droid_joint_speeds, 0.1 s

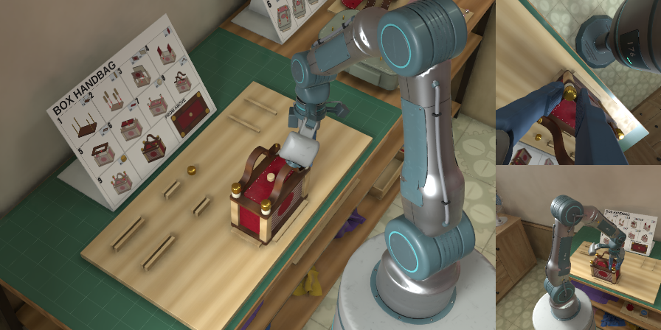R joints 15 13 128 8 46 -59, 391 -72 170, -10 12 -99, -62 77 16, 26. Torso joints 176. Camera -260 774 1404, 45 -46 -76, -71 -70 0

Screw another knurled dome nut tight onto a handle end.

[-0.15, 0.02, -0.03, -0.44, 0.07, -1.60, 0.71, 0.000]
